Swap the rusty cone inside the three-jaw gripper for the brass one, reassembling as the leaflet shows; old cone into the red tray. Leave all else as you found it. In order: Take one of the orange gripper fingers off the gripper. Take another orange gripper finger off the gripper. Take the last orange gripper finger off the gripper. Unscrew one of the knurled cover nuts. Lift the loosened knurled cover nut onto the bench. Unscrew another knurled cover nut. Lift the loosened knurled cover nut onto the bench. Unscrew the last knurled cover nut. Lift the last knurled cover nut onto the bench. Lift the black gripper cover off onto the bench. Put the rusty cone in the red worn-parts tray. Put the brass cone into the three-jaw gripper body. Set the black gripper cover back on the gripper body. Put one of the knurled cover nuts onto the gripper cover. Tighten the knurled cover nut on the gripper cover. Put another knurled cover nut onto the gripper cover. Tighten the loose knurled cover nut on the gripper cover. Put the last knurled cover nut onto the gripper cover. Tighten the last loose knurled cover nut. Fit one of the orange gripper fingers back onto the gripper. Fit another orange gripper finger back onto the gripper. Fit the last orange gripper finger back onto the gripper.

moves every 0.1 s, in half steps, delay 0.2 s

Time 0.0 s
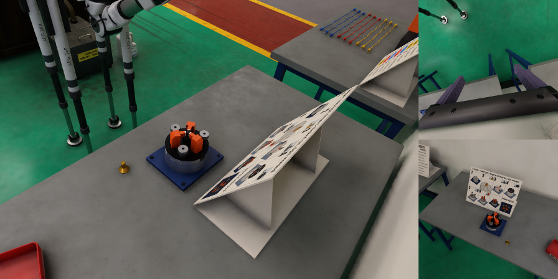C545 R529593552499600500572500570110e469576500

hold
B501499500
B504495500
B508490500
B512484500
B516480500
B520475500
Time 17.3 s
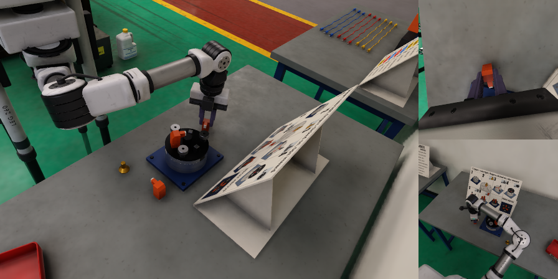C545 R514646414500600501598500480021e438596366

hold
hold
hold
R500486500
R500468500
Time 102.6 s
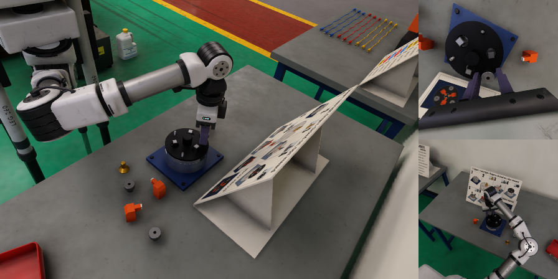C545 R511633385500600500520500598035e428598360

R500500500500626500500
R500500500502626499500e493484504
R500500500501626498500e494492502
R500500500499624498500e499504498
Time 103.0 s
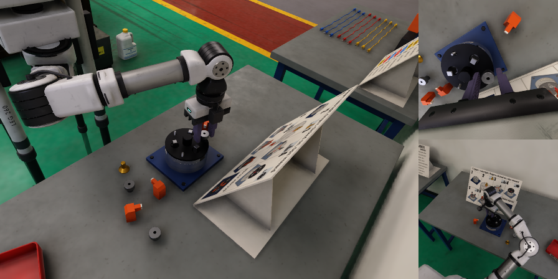C545 R511633385500600500589500545035e426591362

R500500500500624500500e500500500
R500500500502626499500e501498502
R500500500502626499500e498498501
R500500500500626500500e500500500
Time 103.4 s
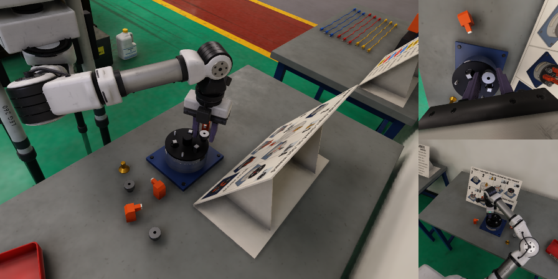C545 R511633385500600500591500459035e425591362

R500500500500626500500e500500500
R500500500500626500500e500502500
R500500500500624500500e498502499
R500500500500624500500e499502498
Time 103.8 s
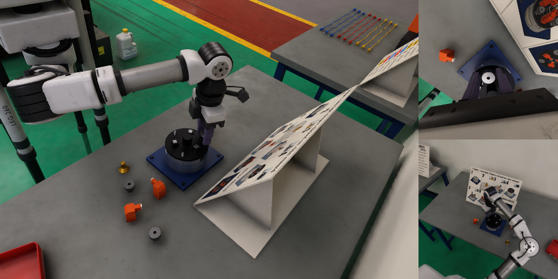C545 R511633385500600500535500406035e425591362

R500500500500626500500e499502498
R500500500500626500500e497494503
R500500500500626500500e500500500
R500500500499626498500e498496501
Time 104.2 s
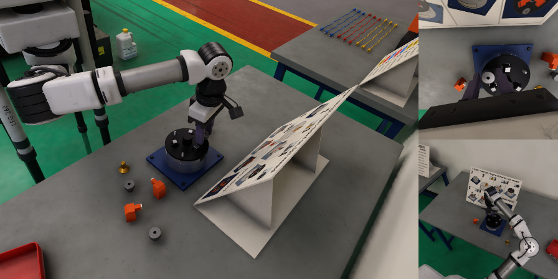C545 R511633385500600500440500420035e425591362

R500500500499626498500e501504498
R500500500500624500500e501498502
R501500502502624499500e502506499
R500500500502626499500
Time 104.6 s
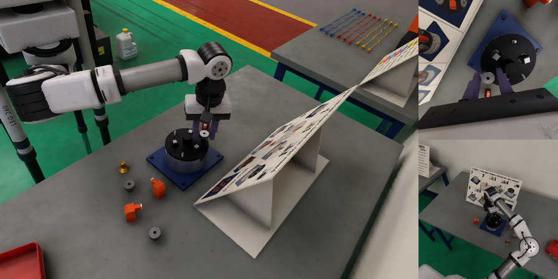C545 R511633385500600500400500498035e425590362

R500500500502618499479e494480508
R500498500500576500500
R500500500500530500500
hold
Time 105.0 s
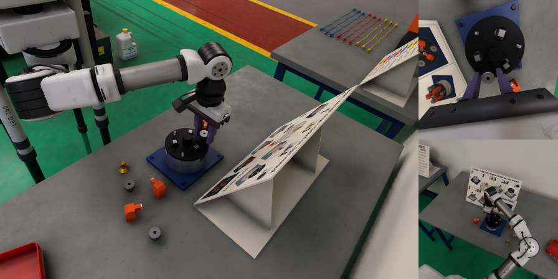C545 R511633385500600500427500569035e424588363

hold
hold
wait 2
R500500500500450500500
R500500500500400500500
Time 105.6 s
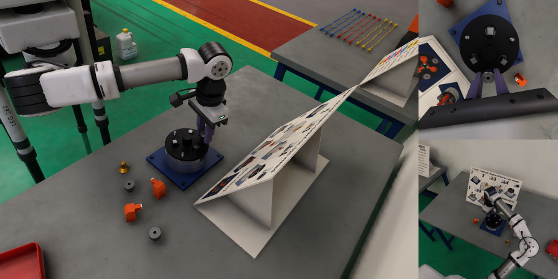C545 R511633385500600500445500583025e424587363

R500500500500376500500
R500500500498376501500e513538486
R500500500498376501500
R500500500498376501500
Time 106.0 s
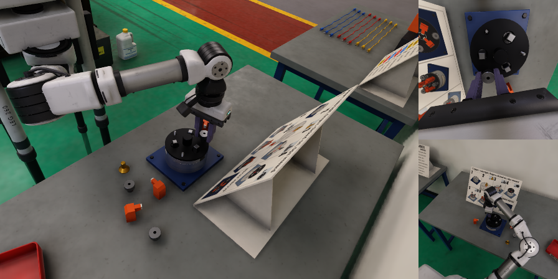C545 R511633385500600500414500551025e425592362

R500500500498374501500
R500500500498374501500e506514498
R500500500498376501500e502504499
R500500500498376501500
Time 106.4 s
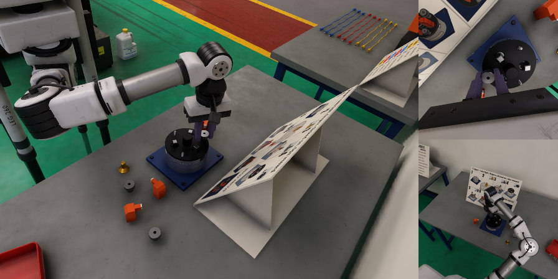C545 R511633385500600500411500455025e428599360

R500500500498374501500e498496501
R500500500498374501500
R500500500498376501500e501496502
R500500500498376501500e501494502
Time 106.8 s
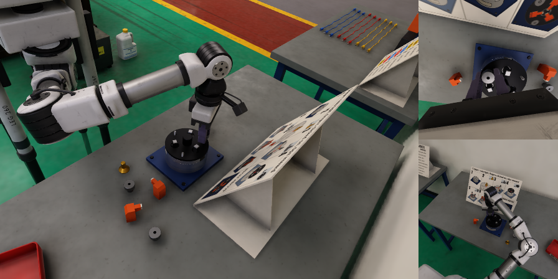C545 R511633385500600500479501402025e428600359

R500500500498374501500
R500500500498374501500e502500501
R500500500498374501500e501496502
R500500500498376501500
